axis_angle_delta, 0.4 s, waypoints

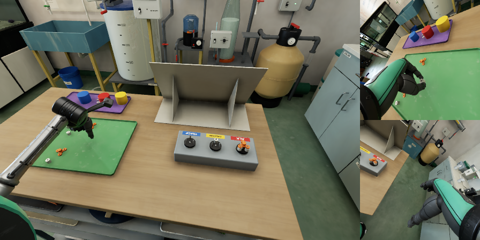R 381 -321 257, -1 0 -100, 100 0 -1, 96, tips 15 -12 123, 21 106 124, 4 106 125, -13 107 122, -28 104 102. L 441 498 54, 1 5 -100, -62 -78 -4, 2, tips 16 -34 125, 16 -58 126, 7 -44 67, -10 -41 60, -22 -41 54. Base. Head 17 39. Camera 103 26 531, 71 23 -67, 30 -96 -1

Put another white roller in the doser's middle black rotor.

right position: 0.0 0.0 0.0; thumb: 0.0 0.0 0.0
left position: 1.4 -9.6 2.7; rotation: -0.04 0.00 -1.00 13.9; gripper: 0.0; thumb: 0.1 -0.7 -0.2; index: 0.1 0.7 -0.2; middle: 0.0 0.0 -0.1; ring: 0.0 0.0 0.0; little: 0.0 0.0 0.0
base: 0.0 0.0 0.0
